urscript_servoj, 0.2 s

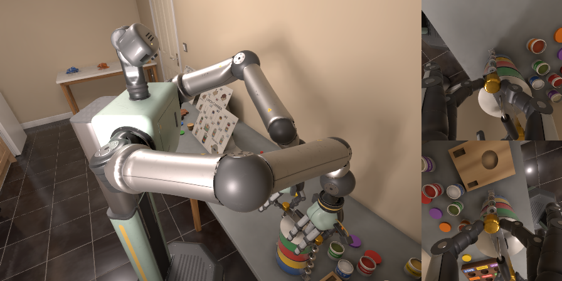R joints 108 26 -118 80 -73 20 -58, 615 -202 1023, 0 1 -100, -93 -36 0, 21, tips 0 -20 144, 23 85 142, 0 18 146, -23 80 144. L joints 116 -9 -125 80 -54 32 6, 536 -79 1022, 0 -1 -100, 100 7 0, 21, tips 0 21 144, 23 -84 143, 0 -18 146, -23 -90 140. Torso joints 797. Base. Camera 393 -649 1665, -15 82 -55, 99 13 -7
servoj([1.8867, 0.4566, -2.0631, 1.3951, -1.2726, 0.3413, -1.0161]) # right
rq_move(213) # right
set_thumb([0.000, -0.020, 0.144]) # right
set_index([0.023, 0.085, 0.142]) # right
set_middle([0.000, 0.018, 0.146]) # right
set_ring([-0.023, 0.080, 0.144]) # right
servoj([2.0265, -0.1587, -2.1901, 1.3980, -0.9413, 0.5542, 0.0979]) # left
rq_move(212) # left
set_thumb([0.000, 0.021, 0.144]) # left
set_index([0.023, -0.084, 0.143]) # left
set_middle([0.000, -0.018, 0.146]) # left
set_ring([-0.023, -0.090, 0.140]) # left
set_torso([0.797])
set_base([0.000, 0.000, 0.0000])

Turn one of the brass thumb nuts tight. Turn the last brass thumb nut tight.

servoj([1.8832, 0.4586, -2.0575, 1.3930, -1.2767, 0.3389, -0.9903]) # right
rq_move(243) # right
set_thumb([0.000, -0.008, 0.140]) # right
set_index([0.023, 0.082, 0.143]) # right
set_middle([0.000, 0.000, 0.139]) # right
set_ring([-0.023, 0.077, 0.145]) # right
servoj([2.0304, -0.1558, -2.1942, 1.4043, -0.9310, 0.5547, 0.0657]) # left
rq_move(242) # left
set_thumb([0.000, 0.009, 0.140]) # left
set_index([0.023, -0.089, 0.139]) # left
set_middle([0.000, -0.002, 0.140]) # left
set_base([0.000, 0.000, -0.0002])
